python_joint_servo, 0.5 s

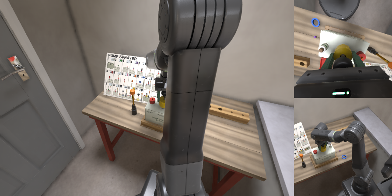R joints -32 23 94 0 62 -168, 453 167 185, 0 0 -100, -34 94 0, 57. Torso joints 366. Base. Camera -91 34 676, 69 30 -66, 40 -92 0
arm.servo_j([-0.553, 0.409, 1.645, 0.003, 1.086, -2.939])
arm.gripper.move(0.057)
torso.move(0.366)
base.move(0.000, 0.000, 0.000)

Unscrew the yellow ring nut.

arm.servo_j([-0.553, 0.409, 1.644, 0.003, 1.088, -2.939])
arm.gripper.move(0.073)
base.move(0.000, 0.000, 0.001)
